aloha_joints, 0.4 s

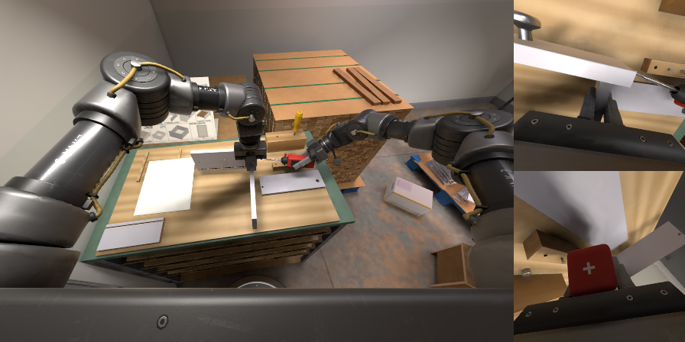R joints 85 33 -115 71 -30 47 -109, 591 -163 971, -15 76 -63, -93 10 35, 42. L joints 98 -1 -115 77 -67 13 -7, 556 22 986, 1 -1 -100, 6 -100 1, 15. Torso joints 825. Base. Head 0 52. Camera 127 0 1514, 61 0 -79, 0 -100 0
[1.709, -0.024, -2.000, 1.342, -1.165, 0.226, -0.126, 0.13, 1.491, 0.580, -2.007, 1.234, -0.518, 0.827, -1.907, 0.38, 0.825, 0.000, 0.000, 0.000, 0.000, 0.909]

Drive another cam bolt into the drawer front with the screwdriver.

[1.746, -0.027, -1.962, 1.259, -1.249, 0.281, 0.017, 0.00, 1.546, 0.645, -1.809, 1.364, -0.731, 0.673, -1.306, 0.29, 0.826, 0.000, 0.000, 0.000, 0.000, 0.909]
